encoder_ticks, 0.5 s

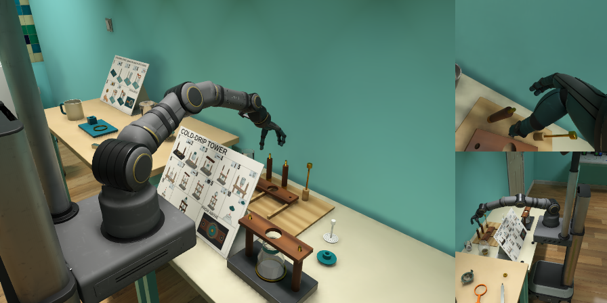R joints -25 67 -26 48 5 36 33, 699 117 176, 0 0 -100, 97 -26 0, 72, tips 13 -3 105, 18 82 105, 3 82 105. Torso joints 569. Base. Camera -191 -627 708, 60 67 -44, 74 -67 -1
1763,2808,1752,2598,2107,2454,2419,72,13,-3,105,18,82,105,3,82,105,569,0,0,2048

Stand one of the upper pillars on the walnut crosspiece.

1765,2868,1752,2578,2108,2417,2441,45,13,11,105,18,69,106,3,69,105,569,0,0,2048
